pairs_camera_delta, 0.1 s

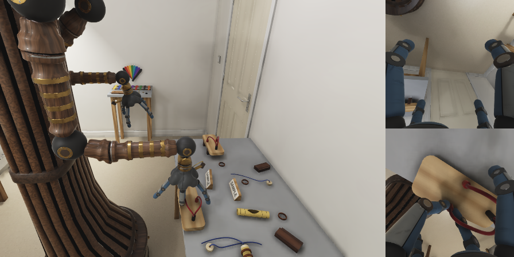R -45 323 937, -6 89 45, -7 45 -89, 9, tips 0 -13 178, 116 0 177, 0 16 178, -126 0 173. L -377 -96 1397, 13 72 69, -94 -14 32, 195, tips 0 110 179, 110 0 179, 0 -110 179, -110 0 179. Base. Camera 757, 6 -89 -45

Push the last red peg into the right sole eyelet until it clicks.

R: position x=-4 y=-1 z=+0 rotation rx=+0.0 ry=+0.2 rz=+0.1 grip=-9 thumb thumb_x=+0 thumb_y=+17 thumb_z=-10 index index_x=+0 index_y=+0 index_z=+0 middle middle_x=+0 middle_y=-25 middle_z=-16 ring ring_x=-2 ring_y=+0 ring_z=-2 | L: position x=+0 y=+0 z=+0 | base forward=+0 left=+0 turn_left=+0.0
